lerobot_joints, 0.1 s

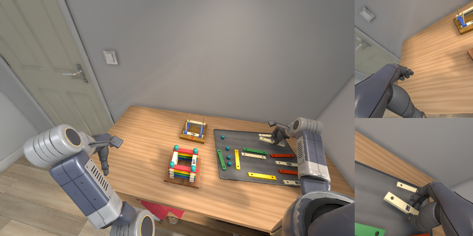R joints 74 51 -40 64 30 -68 1, 459 -656 59, 0 0 -100, 78 -62 0, 13, tips 15 33 124, 24 60 125, 6 61 125, -10 42 57, -22 42 51. L joints -39 45 36 119 -25 -116 -23, 456 143 204, 0 0 -100, -99 12 0, 96, tips 15 12 123, 21 -106 124, 4 -106 125, -13 -107 122, -28 -104 102. Torso joints 534. Base. Camera 116 -23 626, 75 -19 -64, -24 -97 0
{"right_j1.pos": 74.3, "right_j2.pos": 50.8, "right_j3.pos": -39.6, "right_j4.pos": 64.1, "right_j5.pos": 30.3, "right_j6.pos": -68.0, "right_j7.pos": 0.6, "right_grip.pos": 13, "right_thumb_x.pos": 15.0, "right_thumb_y.pos": 32.8, "right_thumb_z.pos": 124.4, "right_index_x.pos": 24.2, "right_index_y.pos": 60.5, "right_index_z.pos": 125.4, "right_middle_x.pos": 6.3, "right_middle_y.pos": 60.6, "right_middle_z.pos": 125.4, "right_ring_x.pos": -9.6, "right_ring_y.pos": 41.8, "right_ring_z.pos": 56.7, "right_little_x.pos": -21.9, "right_little_y.pos": 41.9, "right_little_z.pos": 50.9, "left_j1.pos": -39.2, "left_j2.pos": 45.1, "left_j3.pos": 36.2, "left_j4.pos": 119.5, "left_j5.pos": -25.2, "left_j6.pos": -115.6, "left_j7.pos": -23.3, "left_grip.pos": 100, "left_thumb_x.pos": 15.1, "left_thumb_y.pos": 12.0, "left_thumb_z.pos": 123.1, "left_index_x.pos": 21.1, "left_index_y.pos": -105.7, "left_index_z.pos": 124.2, "left_middle_x.pos": 4.0, "left_middle_y.pos": -106.2, "left_middle_z.pos": 125.3, "left_ring_x.pos": -12.5, "left_ring_y.pos": -106.9, "left_ring_z.pos": 121.5, "left_little_x.pos": -28.1, "left_little_y.pos": -104.4, "left_little_z.pos": 102.2, "t1.pos": 534.1, "forward.pos": 0.0, "left.pos": 0.0, "turn_left.pos": 0.0}

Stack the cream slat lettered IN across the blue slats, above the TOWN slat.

{"right_j1.pos": 71.1, "right_j2.pos": 48.5, "right_j3.pos": -40.4, "right_j4.pos": 68.8, "right_j5.pos": 19.9, "right_j6.pos": -71.3, "right_j7.pos": 16.6, "right_grip.pos": 0, "right_thumb_x.pos": 17.1, "right_thumb_y.pos": 53.6, "right_thumb_z.pos": 117.0, "right_index_x.pos": 22.5, "right_index_y.pos": 50.9, "right_index_z.pos": 122.3, "right_middle_x.pos": 5.7, "right_middle_y.pos": 50.7, "right_middle_z.pos": 121.3, "right_ring_x.pos": -10.6, "right_ring_y.pos": 42.7, "right_ring_z.pos": 55.8, "right_little_x.pos": -21.6, "right_little_y.pos": 41.9, "right_little_z.pos": 50.7, "left_j1.pos": -39.2, "left_j2.pos": 45.1, "left_j3.pos": 36.2, "left_j4.pos": 119.5, "left_j5.pos": -25.2, "left_j6.pos": -115.6, "left_j7.pos": -23.3, "left_grip.pos": 100, "left_thumb_x.pos": 15.1, "left_thumb_y.pos": 12.0, "left_thumb_z.pos": 123.1, "left_index_x.pos": 21.1, "left_index_y.pos": -105.7, "left_index_z.pos": 124.2, "left_middle_x.pos": 4.0, "left_middle_y.pos": -106.2, "left_middle_z.pos": 125.3, "left_ring_x.pos": -12.5, "left_ring_y.pos": -106.9, "left_ring_z.pos": 121.5, "left_little_x.pos": -28.1, "left_little_y.pos": -104.4, "left_little_z.pos": 102.2, "t1.pos": 534.1, "forward.pos": -0.1, "left.pos": -0.2, "turn_left.pos": 0.0}
